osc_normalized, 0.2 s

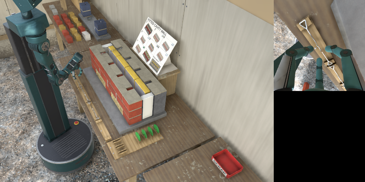R -70 291 819, 0 0 -100, 98 21 0, 39, tips 0 -28 153, 24 14 153, -24 14 153. Base. Camera 1514 -551 2245, -51 52 -68, 71 70 0

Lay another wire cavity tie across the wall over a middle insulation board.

[-0.002, 0.003, -0.033, 0.000, 0.000, 0.000, 0.48, 0.000, 0.000, 0.000, 0.000, 0.000, 0.000, 0.000, 0.000, 0.000, 0.000, 0.000, 0.000]
